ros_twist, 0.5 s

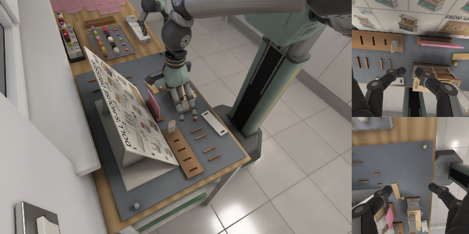R 460 -260 1004, -1 1 -100, -100 -1 1, 69, tips 0 -44 145, 23 102 129, 0 42 146, -23 103 129. L 542 87 962, 0 1 -100, 1 -100 -1, 16, tips 0 18 145, 23 -102 129, 0 -16 146, -23 -103 129. Base. Camera 761 483 1471, -30 -50 -81, -89 46 5

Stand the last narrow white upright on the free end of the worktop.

right_twist: {linear: {x: 0.000, y: 0.001, z: 0.000}, angular: {x: 0.00, y: 0.00, z: 0.00}}
right_gripper: {position: 0.069}
right_thumb: {thumb_x: 0.000, thumb_y: 0.000, thumb_z: 0.000}
right_index: {index_x: 0.000, index_y: 0.000, index_z: 0.000}
right_middle: {middle_x: 0.000, middle_y: 0.000, middle_z: 0.000}
right_ring: {ring_x: 0.000, ring_y: 0.000, ring_z: 0.000}
left_twist: {linear: {x: 0.048, y: 0.087, z: -0.053}, angular: {x: -0.02, y: 0.01, z: 0.00}}
left_gripper: {position: 0.016}
left_thumb: {thumb_x: 0.000, thumb_y: 0.000, thumb_z: 0.000}
left_index: {index_x: 0.000, index_y: 0.000, index_z: 0.000}
left_middle: {middle_x: 0.000, middle_y: 0.000, middle_z: 0.000}
left_ring: {ring_x: 0.000, ring_y: 0.000, ring_z: 0.000}
cmd_vel: {linear: {x: 0.000, y: 0.000}, angular: {z: 0.000}}
